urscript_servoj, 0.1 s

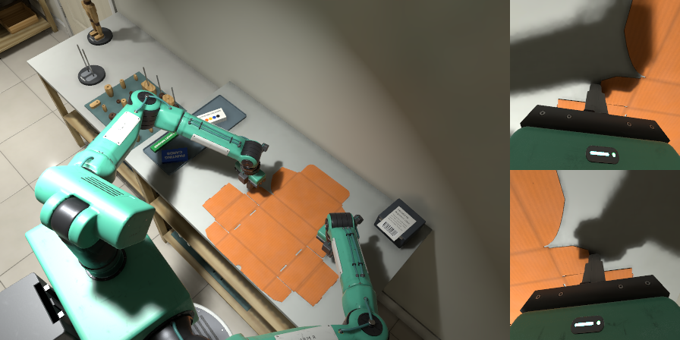R joints 71 26 -98 76 76 -72 46, 645 -145 15, -1 -2 -100, 13 -99 2, 0. L joints 70 40 -98 89 73 -70 61, 595 234 14, 0 2 -100, 13 -99 -2, 0. Torso joints 715. Base. Camera 88 -427 1380, 35 43 -83, 78 -62 0
servoj([1.2414, 0.4534, -1.7062, 1.3218, 1.3276, -1.2500, 0.8007]) # right
rq_move(255) # right
servoj([1.2188, 0.7001, -1.7108, 1.5540, 1.2780, -1.2202, 1.0599]) # left
rq_move(255) # left
set_torso([0.715])
set_base([0.000, 0.000, 0.0000])

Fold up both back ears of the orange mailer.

servoj([1.2835, 0.4555, -1.7108, 1.3653, 1.3585, -1.2707, 0.8269]) # right
servoj([1.2482, 0.7036, -1.6894, 1.5945, 1.2986, -1.2522, 1.0807]) # left
set_base([0.000, 0.000, 0.0003])
